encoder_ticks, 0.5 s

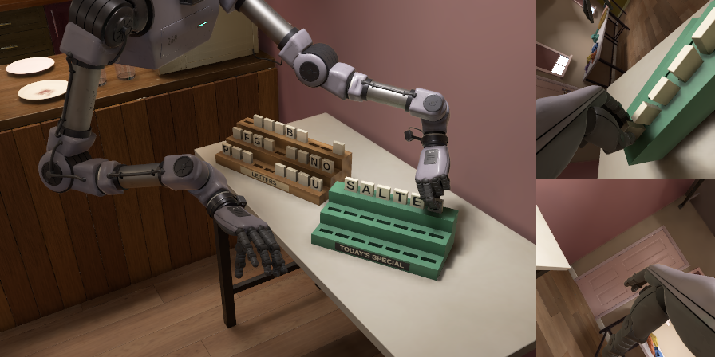R joints -22 16 126 145 50 -150, 422 -327 214, 38 -48 -79, 86 -13 49, 96, tips 15 -12 123, 26 105 124, 5 106 125, -16 106 122, -40 102 103. L joints 45 1 38 40 -72 -112, 652 177 133, 36 0 -93, 9 100 3, 8, tips 15 -36 125, 21 -59 126, 5 -58 125, -12 -43 56, -28 -40 51. Torso joints 645. Base. Camera 876 -1097 965, -41 75 -52, 89 46 -4
1797,2227,3481,3693,2615,344,96,15,-12,123,26,105,124,5,106,125,-16,106,122,-40,102,103,2564,2056,2483,2500,1230,778,8,15,-36,125,21,-59,126,5,-58,125,-12,-43,56,-28,-40,51,645,0,0,2048

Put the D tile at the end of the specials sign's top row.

1797,2227,3481,3693,2615,344,96,15,-12,123,26,105,124,5,106,125,-16,106,122,-40,102,103,2561,2056,2490,2498,1228,780,13,15,-32,125,22,-62,126,5,-62,125,-12,-43,56,-28,-39,51,645,0,0,2048
